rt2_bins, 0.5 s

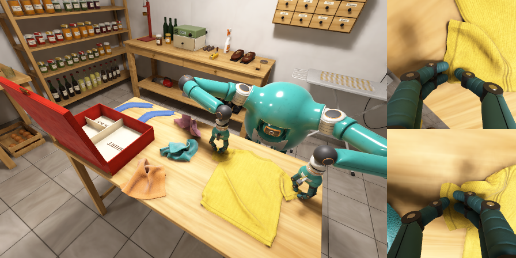R 393 -216 19, 0 2 -100, -13 99 2, 5, tips 0 -12 146, 12 11 147, -12 11 147. L 435 195 18, 0 1 -100, -55 -84 -1, 9, tips 0 13 145, 12 -13 147, -12 -13 146. Base. Camera 1075 -7 714, -68 -37 -63, -51 86 5

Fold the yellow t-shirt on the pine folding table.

0 128 125 129 127 129 136 241 128 127 128 128 128 128 128 128 127 124 132 128 128 128 128 231 128 128 128 128 128 128 128 128 128 128 128 128
